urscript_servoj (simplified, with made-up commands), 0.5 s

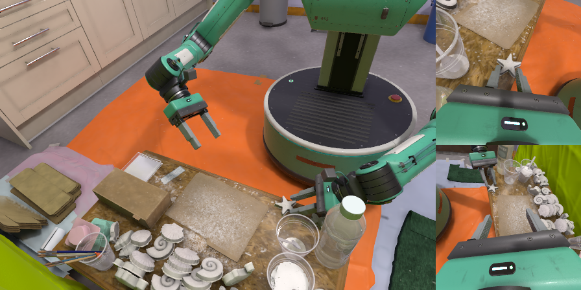R joints 14 42 -12 106 -96 70 -73, 571 -254 486, 31 73 -61, 93 -11 34, 78. L joints 17 12 -29 89 57 -63 128, 571 -2 328, 21 -74 -64, -96 -27 0, 34. Torso joints 237. Camera 977 51 963, -59 -39 -71, -46 88 -11
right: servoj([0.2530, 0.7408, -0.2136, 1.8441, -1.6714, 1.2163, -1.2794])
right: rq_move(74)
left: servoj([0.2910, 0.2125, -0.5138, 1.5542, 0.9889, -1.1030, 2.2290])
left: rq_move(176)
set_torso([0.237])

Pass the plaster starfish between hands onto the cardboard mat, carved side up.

right: servoj([0.2652, 0.7152, -0.2426, 1.8266, -1.6984, 1.2020, -1.2807])
left: servoj([0.3421, 0.2081, -0.5205, 1.6633, 0.9602, -1.1945, 2.3158])
left: rq_move(255)
